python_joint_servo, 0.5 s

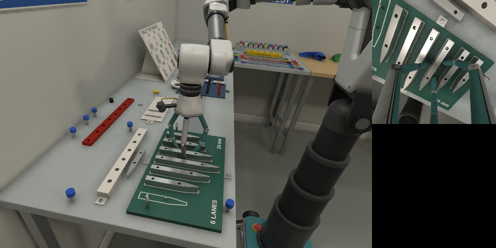R joints 84 17 -115 111 74 -65 -172, 443 64 28, -1 4 -100, 1 -100 -4, 46, tips 0 -22 199, 29 17 199, -29 17 200. Torso joints 474. Base. Camera 378 591 473, 11 -84 -54, -98 -17 7
arm.servo_j([1.470, 0.290, -2.000, 1.936, 1.295, -1.143, -3.000])
arm.gripper.move(0.046)
arm.move_thumb(0.000, -0.022, 0.199)
arm.move_index(0.029, 0.017, 0.199)
arm.move_middle(-0.029, 0.017, 0.200)
torso.move(0.474)
base.move(0.000, 0.000, 0.000)

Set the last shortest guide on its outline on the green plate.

arm.servo_j([1.512, 0.288, -1.985, 1.948, 1.338, -1.162, -2.918])
arm.gripper.move(0.041)
arm.move_thumb(0.000, -0.026, 0.199)
arm.move_index(0.024, 0.014, 0.199)
arm.move_middle(-0.023, 0.014, 0.200)
